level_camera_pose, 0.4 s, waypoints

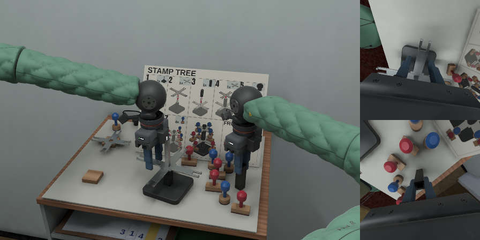R 170 643 897, 0 100 0, 72 0 70, 21. L -84 632 919, 1 100 0, 46 0 89, 43. Camera 726, -1 48 88, 100 1 0
R543661474500600500572500570021 L479658480501600500546500589043

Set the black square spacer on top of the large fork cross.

R542656475500600500572500570000 L478654481501600499550500587043
